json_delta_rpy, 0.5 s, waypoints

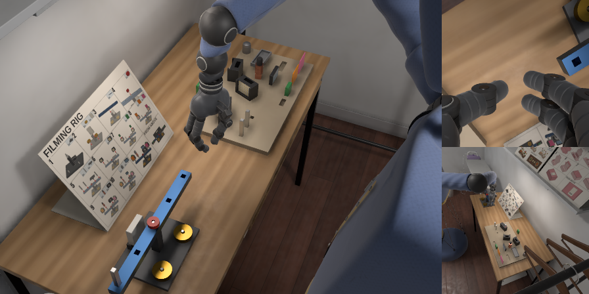R 636 -105 181, -3 11 -99, 31 94 9, 16, tips 0 -20 177, 15 19 178, -15 19 178. Base. Camera 21 590 1156, 43 -52 -73, -77 -64 0

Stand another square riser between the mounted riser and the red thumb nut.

{"arm": {"position": {"x": 40.0, "y": -184.7, "z": -28.2}, "rotation": {"roll": -0.5, "pitch": -0.1, "yaw": -1.0}, "thumb": {"thumb_x": 0.0, "thumb_y": -0.1, "thumb_z": 0.0}, "index": {"index_x": 0.0, "index_y": -0.7, "index_z": 0.1}, "middle": {"middle_x": 0.0, "middle_y": -0.2, "middle_z": 0.8}}, "base": {"forward": -0.1, "left": 0.1, "turn_left": 0.0}}
